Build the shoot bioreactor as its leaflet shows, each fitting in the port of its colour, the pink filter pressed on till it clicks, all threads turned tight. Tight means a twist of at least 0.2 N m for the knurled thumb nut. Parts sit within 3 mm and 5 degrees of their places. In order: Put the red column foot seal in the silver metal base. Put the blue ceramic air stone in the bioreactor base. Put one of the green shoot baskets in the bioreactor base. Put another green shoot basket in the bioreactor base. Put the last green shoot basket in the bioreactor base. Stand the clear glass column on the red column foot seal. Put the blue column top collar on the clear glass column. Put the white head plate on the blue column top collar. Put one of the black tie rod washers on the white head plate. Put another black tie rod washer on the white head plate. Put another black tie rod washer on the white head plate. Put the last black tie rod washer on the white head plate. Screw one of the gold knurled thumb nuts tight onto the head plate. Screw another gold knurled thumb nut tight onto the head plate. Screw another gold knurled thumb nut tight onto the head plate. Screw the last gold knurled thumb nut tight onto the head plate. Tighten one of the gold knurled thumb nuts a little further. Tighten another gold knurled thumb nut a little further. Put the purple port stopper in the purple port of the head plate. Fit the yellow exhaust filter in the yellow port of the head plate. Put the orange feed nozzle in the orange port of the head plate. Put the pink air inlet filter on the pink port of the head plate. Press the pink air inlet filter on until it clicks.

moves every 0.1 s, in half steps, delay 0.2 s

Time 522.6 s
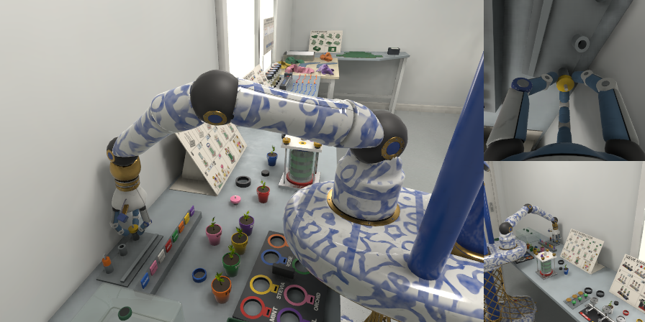C529 R419638410490599503408490537025t500480648i519511648m483510647e487535375

Rt500509496i490494495m507496496
Rt500514495i484491493m513493493
Rt500511495i486491493m512493493
Rt500510496
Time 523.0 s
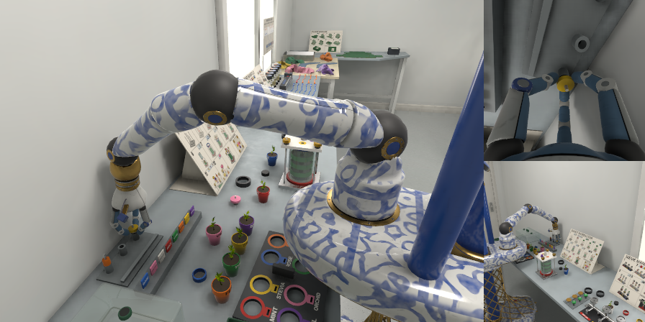C529 R419639410490599503408490537022t500482647i518511647m484509647e487535375

Ri487490493
Rm512494494
hold
R500498500
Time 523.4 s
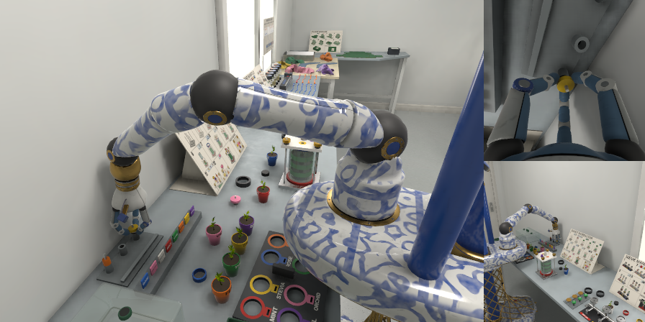C529 R419639410490599503408489537021t500483647i517511647m484509646e487535375

R500494500
R500488500
R500482500
R500476500
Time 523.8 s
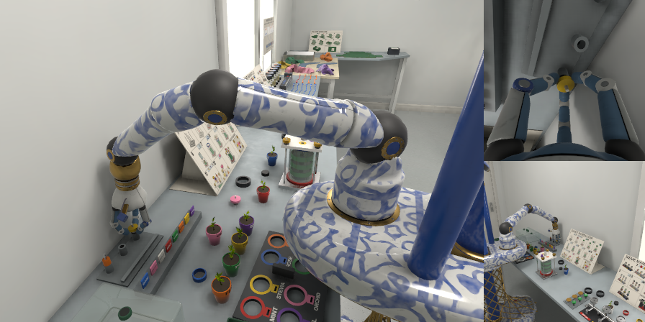C529 R419638410490599503408489537021t500483647i518511647m485509646e487535375

R500468500
R500466500
R500476500
Rt500508497i486492493m512496495
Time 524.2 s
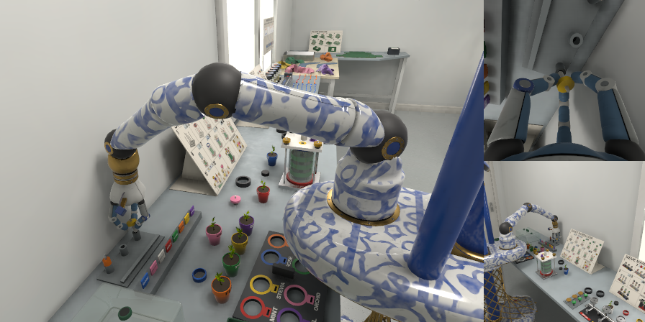C529 R419632410490599503408489537020t500484646i518510647m485508646e489531375

hold
hold
R505470502500504500500
R515440506500512500500
R543428520496534500500e526446486
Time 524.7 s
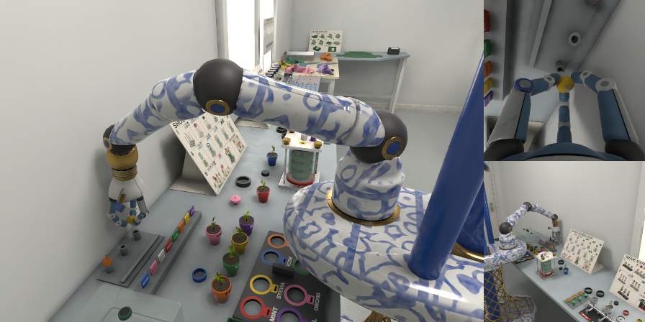C529 R419630410490599503408490538020t500484646i518510647m485508646e490529374

R569438535492558498500t500508496i485491492m513496494e534440486
R588450545491576496500t500509495i483491491m515495492e536440492
R595460549491582496500t500511495i481490490m517494492e536446494
R597466550491584496500i480489489m517494491e533454494
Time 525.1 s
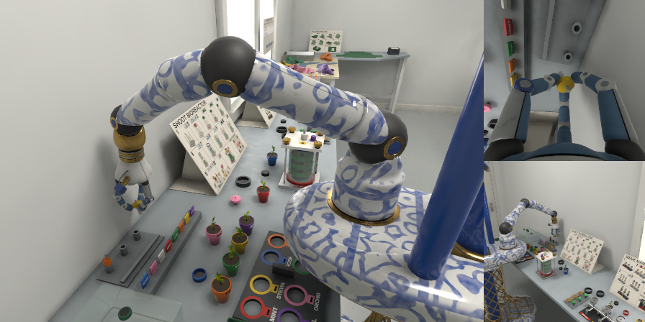C529 R429617414490600502423491563020t500484646i518510647m485509646e496517372

R599468549491584496500e531460494
R599468549493584495500i481489490e528466496
R597466550492584493500e526470497
R598466551493584492500
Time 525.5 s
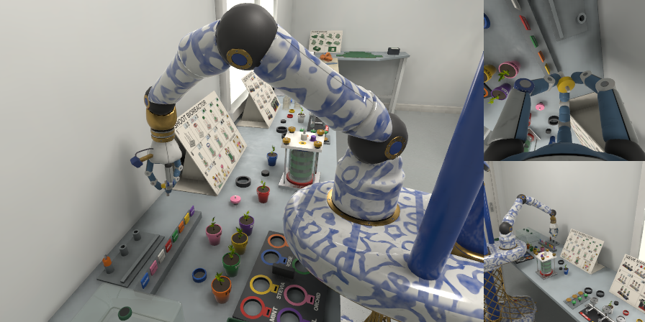C529 R447611423492600500465497594019t500485646i517511647m486509646e501510371

R598468551493584492500
R597468550494582494500
R599468549496584493500e513486502
R600466550495584491500e506494503
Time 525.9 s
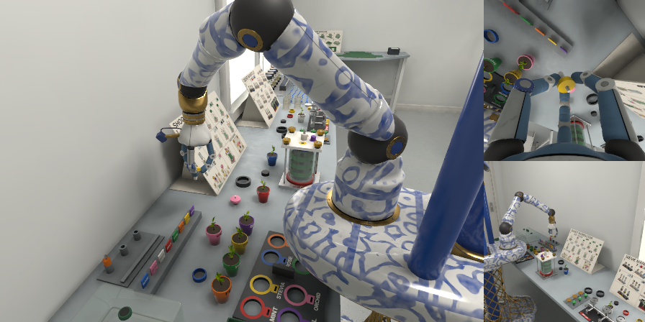C529 R470603434495600498531503595019t500485646i517511647m486509646e508502372

R598466551495584491500e500498509
R598468551495584491500e496500514
R600468550497584490500e492504518
R600468550497584490500e487508523
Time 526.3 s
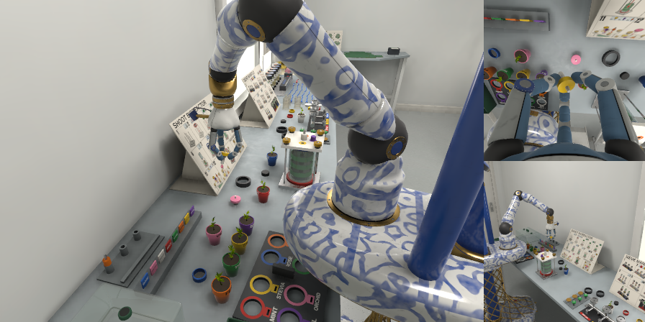C529 R490596444498600496579504561019t500485646i517511647m486509646e509500374

R598466551500582491500i480490489m518495491e485512531
R598466551499582489500e482514537
R599468549499582489500e480518547
R599468549499584489500e480520556
